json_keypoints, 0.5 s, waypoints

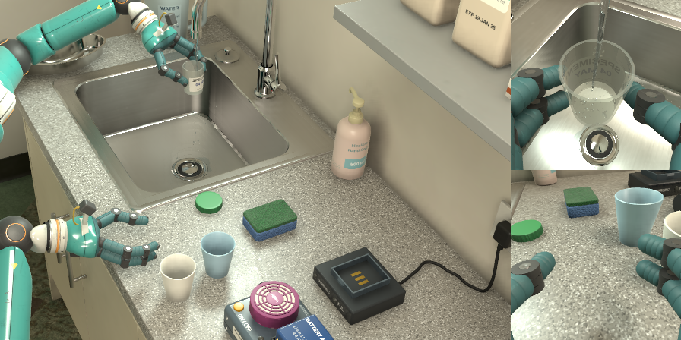R 423 129 974, 83 52 -21, 54 -84 1, 65, tips 0 -42 145, 12 41 147, -12 41 147. L 338 628 1009, 80 -29 -53, -35 -94 -1, 40, tips 0 29 145, 12 -29 147, -12 -28 146. Camera 859 -858 2015, -18 75 -63, 96 27 5
{"right": {"points": [324.3, 66.5, 998.6, 400.3, 165.5, 973.1, 446.3, 93.5, 974.0], "thumb": [0.0, -41.7, 145.2], "index": [11.5, 40.7, 146.8], "middle": [-11.5, 40.9, 146.6]}, "left": {"points": [242.2, 662.7, 1072.5, 327.5, 600.2, 1008.3, 348.1, 656.1, 1009.1], "thumb": [0.0, 28.5, 145.1], "index": [11.5, -28.6, 146.6], "middle": [-11.5, -27.8, 146.3]}}

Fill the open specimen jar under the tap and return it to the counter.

{"right": {"points": [324.1, 66.5, 998.7, 400.0, 165.6, 973.2, 446.2, 93.3, 974.1], "thumb": [0.0, -42.0, 145.2], "index": [11.5, 41.2, 146.8], "middle": [-11.5, 41.4, 146.7]}, "left": {"points": [250.1, 659.6, 1072.8, 338.1, 604.2, 1008.8, 353.6, 646.4, 1009.4], "thumb": [0.0, 12.4, 140.1], "index": [11.5, -13.8, 142.7], "middle": [-11.5, -15.4, 143.5]}}
